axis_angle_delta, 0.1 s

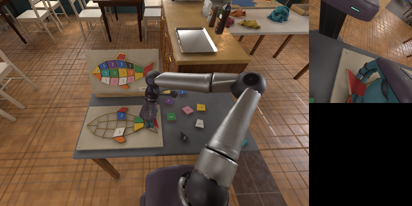R 398 140 66, 15 -8 -98, -92 36 -17, 33, tips 15 22 124, 23 71 125, 6 68 125, -10 42 56, -22 42 51. Base. Head -3 52. Camera 18 150 704, 62 -3 -79, -5 -100 0

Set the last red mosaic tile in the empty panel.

position: -1.1 1.6 -1.0; rotation: -0.01 -0.02 1.00 6.8; gripper: 1.8; thumb: 0.1 1.2 -0.2; index: -0.1 -0.7 -0.1; middle: 0.0 -0.4 -0.1; ring: 0.0 0.0 0.0; little: 0.0 0.0 0.0
base: 0.0 0.0 0.0
head: -0.2 0.0
